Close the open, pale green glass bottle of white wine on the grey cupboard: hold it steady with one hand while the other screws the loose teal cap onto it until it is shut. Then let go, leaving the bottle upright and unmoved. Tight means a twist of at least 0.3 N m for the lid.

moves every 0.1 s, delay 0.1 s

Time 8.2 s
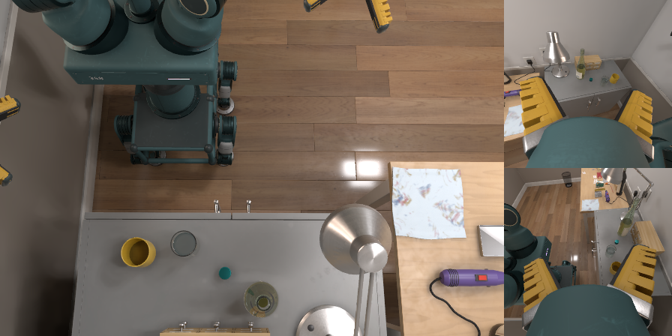C576 R405671303586551501505494400088e357622383 L541661353469535412406502534087e480615421

hold
R501501499 L498505495
R504503498500501499500 L494512488501499500467
R507506495500502499500 L489522478501498500500
R510509494500502499500 L486531469502497499500
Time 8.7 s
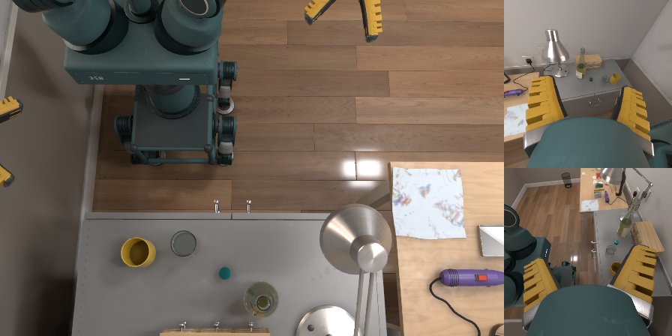C576 R407672303587550500504494400087e357622383 L539664349470535412406502533065e481615421

R512511493500502498500 L487536464502497499500
R512511493500503498500 L489536462502497499500
R512510493499503499500 L492535460502497500500
R512509493499502499500 L495534458502497500500
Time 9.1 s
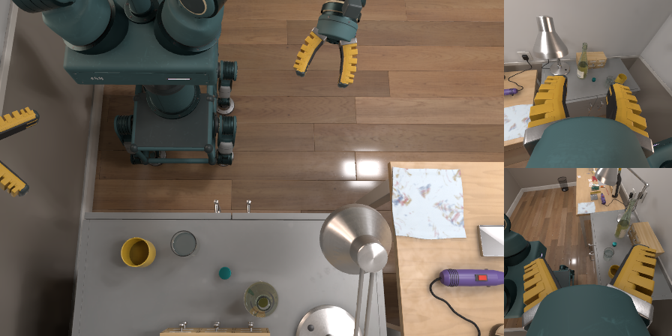C576 R412677299588548497500493400087e357623379 L533681332474538411404502529055e489615417

R512510493500502498500 L495535457502497499500
R512511492500503498500 L494534457502496499500
R511510493500503498500 L490532458502496499500
R511510494499503498500 L487533460502497499500
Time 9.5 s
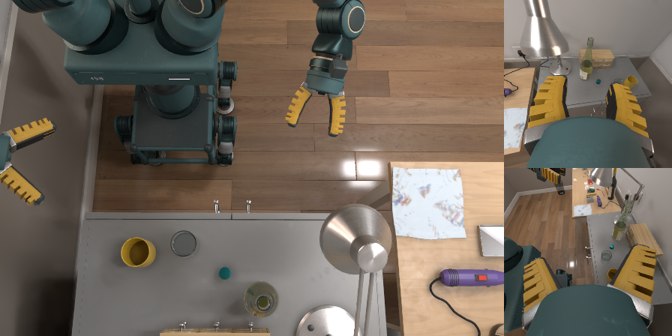C576 R417681296589545494496493400087e358624375 L530695313478541412403502525055e504617407

R512510493499503498500 L484534460502497499500
R512510492500503499500 L481534461502496500500
R511510493500502499500 L477534465502496500500
R511510494500502498500 L474536469503497499500
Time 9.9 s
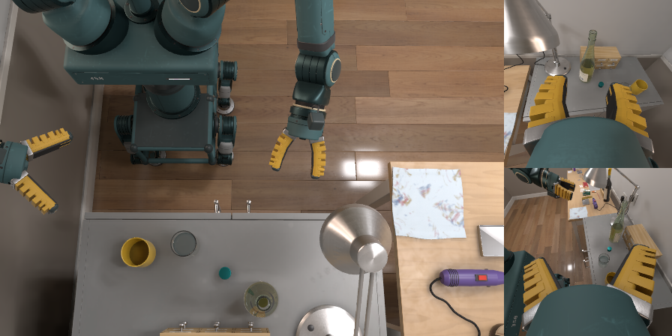C576 R422686293590543490492493401087e359626370 L521710297482544412402502520055e517623393

R511510493500503498500 L472537472504497499500
R512511492500503498500 L469539475506496500500
R512510492499503498500 L469540477507496500500
R511510493 L471539478507497499500
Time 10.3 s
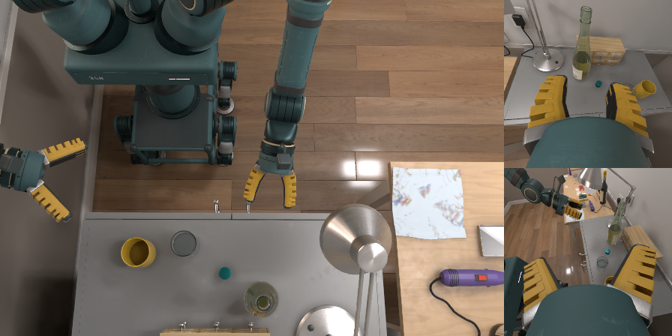C576 R427690290590541486488492401087e360627366 L508727286487551415401501516055e524632375

R510509495500502499500 L475535478507497499500e492517455
R509508495500502499500 L480530479506497500500e478511456
R507506495500502499500 L485525480505497500500e467506460
R508507495500502498500 L484527478505497500500e457508456
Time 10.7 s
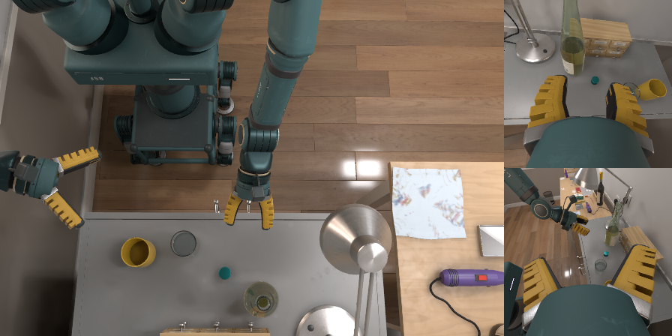C576 R431693287591539483485493401087e361629362 L499741277490559420401500512055e516638355

R510509494499502498500 L483532473507497500500e450514453
R512510493499503498500 L482539468508497500500e446522452
R511511493500503499500 L484542469508496499500e449528456
R512510494500503499500 L485544472509496499500e453533460
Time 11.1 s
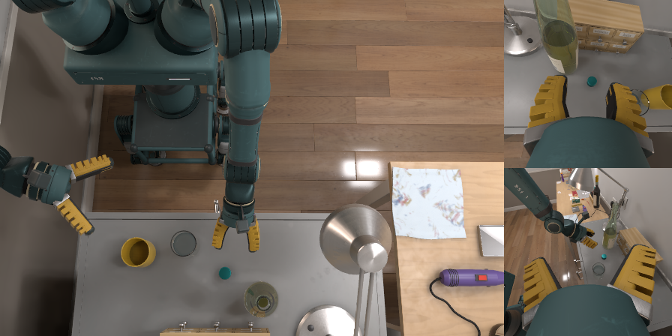C576 R436698284591537480481492402087e362632357 L492756265494567426400500508055e494646336

R512509493500503498500 L486545474509496500500e456536466
R511510494 L487542478508496500500e462536472
R507508495500502499500 L490533484507497499500e472529481
R505503497 L495519491504498500500e484518489
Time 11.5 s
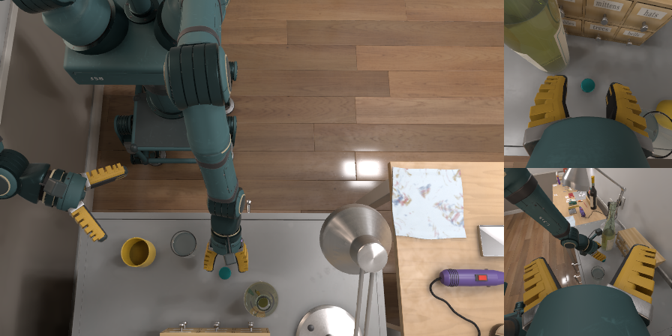C576 R440702281591535477478493403087e363634353 L487773255498576435400500503055e479661324

L498509497e493508496
Le498502499
hold
hold
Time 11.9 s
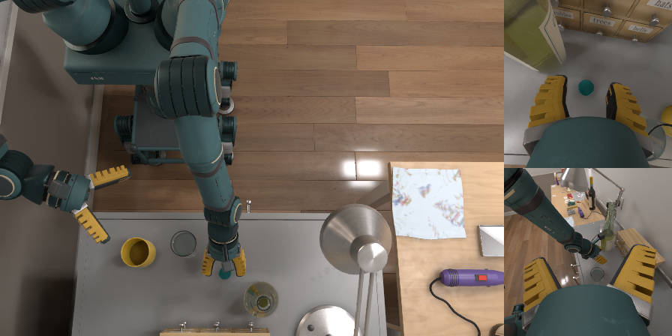C576 R441702281591535476477493403087e363635352 L486776254498576436400499502055e477663323

L500509499
L500518497e490517492
L501522495501500499500e485521491
L500520495e485521492
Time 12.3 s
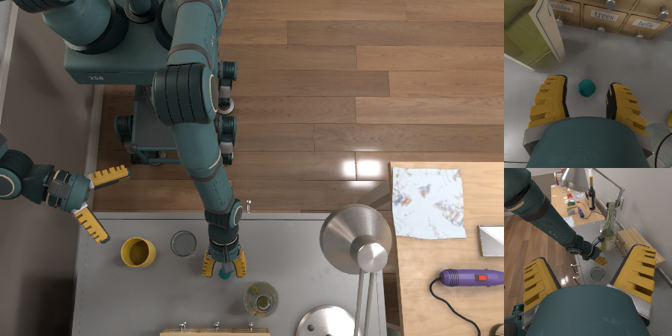C576 R441702281591535476477493403087e363635352 L486781254498577436400500502055e475667321

L500517497e489517494
L500512498e492513495
L500506498
hold
